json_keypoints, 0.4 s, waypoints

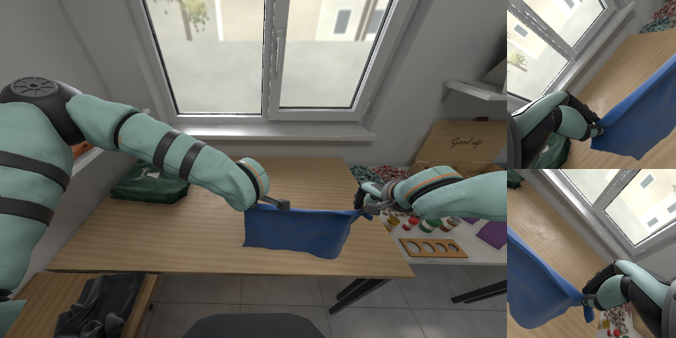R 363 -292 1146, 1 1 -100, 100 -8 1, 0, tips 9 32 105, 17 45 105, 4 46 106. L 382 -2 1147, 0 0 -100, -100 7 0, 0, tips 15 -31 105, 18 -44 106, 4 -42 104. Base. Head 0 40. Camera 85 -3 1531, 75 0 -66, 0 -100 0
{"right": {"points": [362.1, -292.7, 1266.4, 352.9, -291.3, 1146.3, 373.1, -292.9, 1146.5], "thumb": [8.5, 32.2, 104.6], "index": [17.2, 44.6, 105.0], "middle": [4.3, 45.5, 106.0]}, "left": {"points": [381.5, -2.8, 1266.9, 371.7, -1.7, 1146.9, 391.7, -3.1, 1146.9], "thumb": [14.7, -30.8, 105.3], "index": [18.2, -44.4, 106.2], "middle": [3.5, -42.1, 103.9]}, "base": [0.0, 0.0, 0.000], "head": [-0.001, 0.700]}

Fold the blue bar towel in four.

{"right": {"points": [337.4, -350.4, 1262.4, 328.5, -349.0, 1142.3, 348.4, -351.2, 1142.5], "thumb": [14.7, 52.2, 96.6], "index": [16.5, 33.1, 99.8], "middle": [4.3, 38.1, 102.5]}, "left": {"points": [368.2, -59.7, 1263.0, 358.2, -58.5, 1143.0, 378.1, -60.5, 1143.0], "thumb": [15.2, -52.1, 96.7], "index": [16.0, -28.1, 99.1], "middle": [4.1, -40.1, 102.3]}, "base": [0.0, 0.1, 0.000]}
